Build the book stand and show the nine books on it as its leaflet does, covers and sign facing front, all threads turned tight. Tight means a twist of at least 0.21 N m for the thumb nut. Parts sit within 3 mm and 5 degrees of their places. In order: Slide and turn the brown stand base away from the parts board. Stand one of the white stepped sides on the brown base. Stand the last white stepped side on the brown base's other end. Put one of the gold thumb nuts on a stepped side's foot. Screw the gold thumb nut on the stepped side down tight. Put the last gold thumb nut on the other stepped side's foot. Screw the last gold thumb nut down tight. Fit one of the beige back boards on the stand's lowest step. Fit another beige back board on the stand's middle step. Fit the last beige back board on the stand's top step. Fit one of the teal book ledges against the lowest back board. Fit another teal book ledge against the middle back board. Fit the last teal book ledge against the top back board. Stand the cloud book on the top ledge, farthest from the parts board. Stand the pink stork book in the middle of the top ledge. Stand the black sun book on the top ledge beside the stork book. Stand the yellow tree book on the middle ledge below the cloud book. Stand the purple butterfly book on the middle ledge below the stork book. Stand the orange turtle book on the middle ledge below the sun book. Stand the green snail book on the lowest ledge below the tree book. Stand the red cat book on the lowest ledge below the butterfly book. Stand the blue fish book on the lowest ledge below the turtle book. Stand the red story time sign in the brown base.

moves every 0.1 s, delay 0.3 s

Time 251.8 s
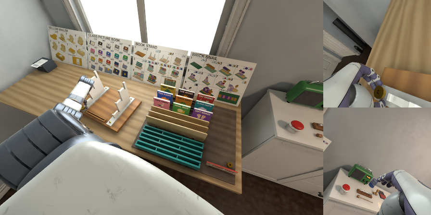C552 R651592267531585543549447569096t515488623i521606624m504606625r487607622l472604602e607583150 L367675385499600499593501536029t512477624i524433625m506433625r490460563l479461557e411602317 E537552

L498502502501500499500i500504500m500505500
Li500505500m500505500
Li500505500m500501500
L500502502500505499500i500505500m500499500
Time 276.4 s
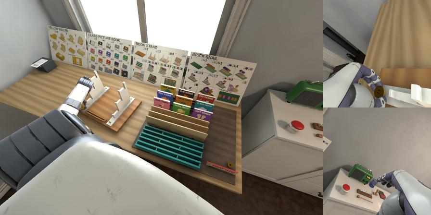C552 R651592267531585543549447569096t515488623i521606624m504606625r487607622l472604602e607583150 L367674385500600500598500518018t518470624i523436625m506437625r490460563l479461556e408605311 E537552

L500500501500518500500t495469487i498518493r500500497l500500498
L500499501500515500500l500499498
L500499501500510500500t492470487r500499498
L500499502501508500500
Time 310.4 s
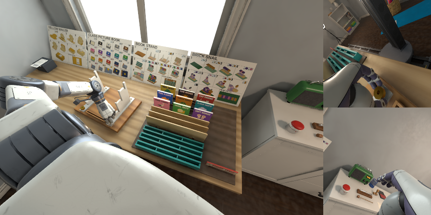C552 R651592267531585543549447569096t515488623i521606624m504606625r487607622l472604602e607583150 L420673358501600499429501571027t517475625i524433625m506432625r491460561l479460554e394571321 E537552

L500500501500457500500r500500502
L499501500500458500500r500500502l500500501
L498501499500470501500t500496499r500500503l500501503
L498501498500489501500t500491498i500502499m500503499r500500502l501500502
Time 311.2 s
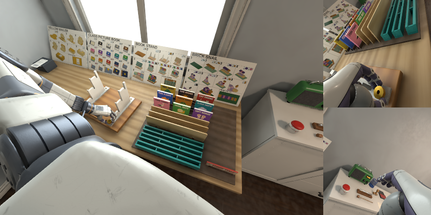C552 R651592267531585543549447569096t515488623i521606624m504606625r487607622l472604602e607583150 L419673359500600500405500467024t515472624i524434625m506432625r490460565l479461559e393550324 E537552

L501500500500547501500l500500498e500533493
L501500500500552501500r500500497l500500498
L501500500500557501500l500499498
L501500500500560500500r500499497l500499498
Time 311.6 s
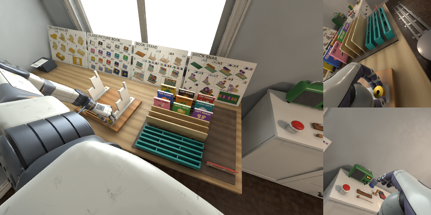C552 R651592267531585543549447569096t515488623i521606624m504606625r487607622l472604602e608583150 L420673359501600500401501513020t517470623i523436625m507435624r490459561l479460555e392559321 E537552

L501500500500562500500t499487497l500499498
L501500500500551501500t499492498i499503499m500502499r500500499l500500499
Lt500499500i500501500m500501500r500501501l500501501
L501500499500496501500t500502500i500498500m500498500
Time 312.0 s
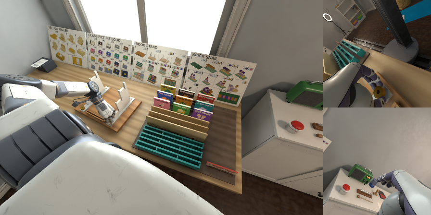C552 R651592267531585543549447569096t515488623i521606624m504606625r487607622l472604602e607583150 L419674359501600501436500577020t517470624i524436625m507435624r491459558l479459553e395572321 E537552

L500500499499467500500r500500501
L500500499499449500500
L499500500499441500500
L499500500500441500500
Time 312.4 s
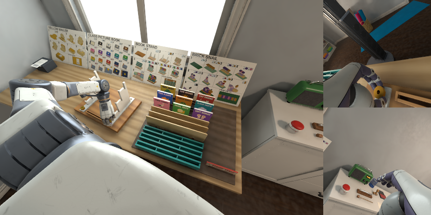C552 R651592267531585543549447569096t515488623i521606624m504606625r487607622l472604602e607583150 L419673359501600500471500596022t517472624i524435625m507434624r491460558l478460553e398576323 E537552

L499499500500446500500
L501499500500450499500t501498499
L501500501500455499500
L500501500500457500500
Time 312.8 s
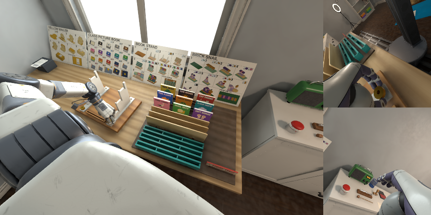C552 R651592267531585543549447569096t515488623i521606624m504606625r487607622l472604602e607583150 L420674359500600499414501551025t516474624i524434625m507433624r491459558l478460553e393568320 E537552

L500500500500459500500
L499500498500470501500t502497500
L499500498500485501500t502496500
hold
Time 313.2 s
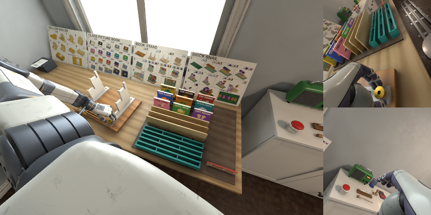C552 R651592267531585543549447569096t515488623i521606624m504606625r487607622l472604602e607583150 L420673359501600500401501490026t515475624i524434625m507433624r491459558l478460553e392555322 E537552

hold
L499501501500506500500t498501501i500500501m500501501r500500505l501501504
L500500500500512500500t498499500i500499500m500500501r499500507l501501506
L501500500501523499500t499494499i500502500m500502500r499500504l500500504
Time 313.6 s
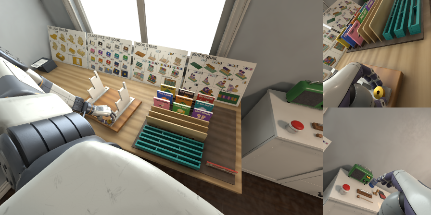C552 R651592267531585543549447569096t515488623i521606624m504606625r487607622l472604602e607583150 L419673359500600500407500463024t517472624i524434625m507433624r491459558l478460553e393550324 E537552

L501499500501532499500t500486497i499507499m499506498r499499498l500499499
L500500501500538500500t501485496i499507499m499507498r500500497
L500500501500542500500t500485495i499505498r500500497l501499498
L501500501500546501500t499486496r500500497l500499498
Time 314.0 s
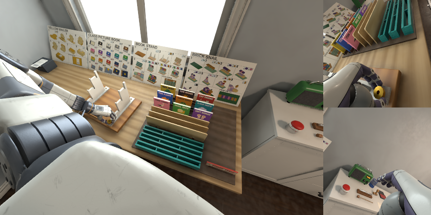C552 R651592267531585543549447569096t515488623i521606624m504606625r487607622l472604602e607583150 L420674359501600500402501478024t516473624i524434625m507434625r490460564l479461558e393552323 E537552

L501500501500551501500t499488496m500504498l500500498
L501500501500556501500t499487496m500505498r500499497l500500498
L501500500500560500500r500499497l500499498
L501499500500561500500t498487496l500499498
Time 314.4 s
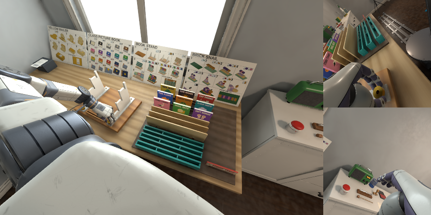C552 R651592267531585543549447569096t515488623i521606624m504606625r487607622l472604602e608583150 L419674359501600500406501533019t517470624i523436625m506436625r490459560l479459555e391564319 E537552

L501499500500547500500t499493498i500503499m500503499r500500499l500500499
L502499500500522500500t501500500i500499500m500501500r500501502l500501501
L501500499500490500500t500502500i500498500m500498500
L501500499499462500500i500498500
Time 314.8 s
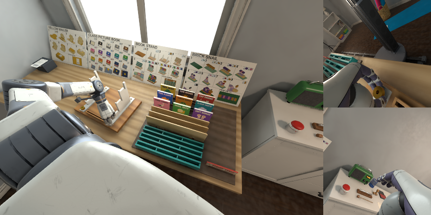C552 R651592267531585543549447569096t515488623i521606624m504606625r487607622l472604602e607583150 L419674359501600500457500590019t517470624i523436624m506436624r490458557l478458552e397576322 E537552

L500500500499445500500m500498500
L500500500499439500500i500501500
L500499500500442500500i500501500
L500499500500449500500t501499500
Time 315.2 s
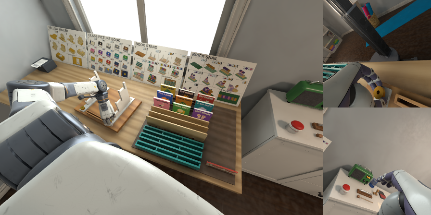C552 R651592267531585543549447569096t515488623i521606624m504606625r487607622l472604602e607583150 L419674359501600500455500590024t517473624i523434624m506434625r490459559l478459553e397576322 E537552

L501499500500455499500
L501500501500457499500
L500500501500458500500
L500501500500460500500t498500500i500498501m501500501r500500502l501501503
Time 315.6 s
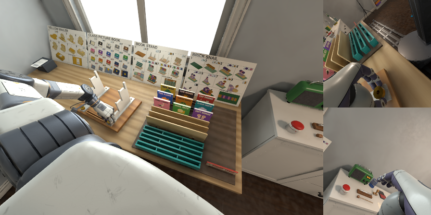C552 R651592267531585543549447569096t515488623i521606624m504606625r487607622l472604602e607583150 L420674359500600500406500533024t517473624i523435624m506433625r490459559l478459553e391564319 E537552

Re500500500 L499501498500473501500t499497500r500500507l501502506e503485505
L499501498500492501500t500492498i500501500m500502499r500500505l501501504
L501499501501513500500t501486497i500506499m500506498r500499500l500499500
L501500500501529499500t501484495i499508498m500507497r500500497l501499497
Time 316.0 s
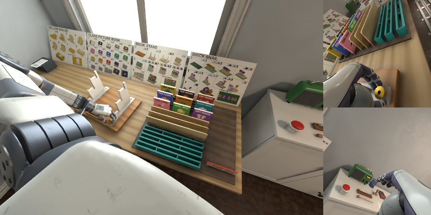C552 R651592267531585543549447569096t515488623i521606624m504606625r487607622l472604602e607583150 L420673359501600500403501476026t516475624i523434625m506433625r490459559l478460554e393552323 E537552

L501500501501538499500r500500497
L501499501500543500500t500484496r500500497l501499498
L500499500500546501500m499505499l500500498
L500500500500550501500r500499497l500500498
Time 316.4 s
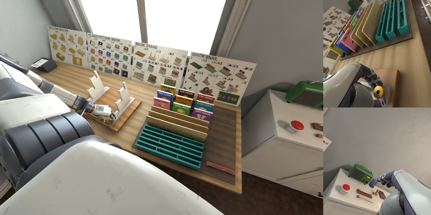C552 R651592267531585543549447569096t515488623i521606624m504606625r487607622l472604602e607583150 L420674359501600500401501485020t516471624i523436625m506436624r490459562l479460556e393553323 E537552

L501500500500555500500t499485496l500500498
L501500500500558500500t499487496i500505499r500499497l500499498
L501500500500560501500t499488496i500504499m500504498
L501500500500554501500t499492498i500503499m500503499r500500499
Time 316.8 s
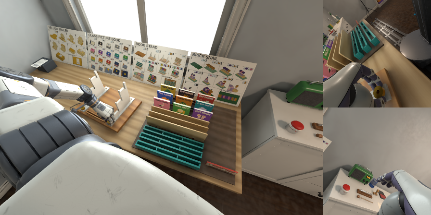C552 R651592267531585543549447569096t515488623i521606624m504606625r487607622l472604602e607583150 L419674359501600501411500545020t517470624i523436625m506436625r490459559l479460554e392566320 E537552

Lt500498500i499501500m500501500r500500501l500501501
L501500499499500500500t500501500i499499500m500499500
L500500499499470500500t500503500i500497500m500497500r500500501
L499500499500450500500
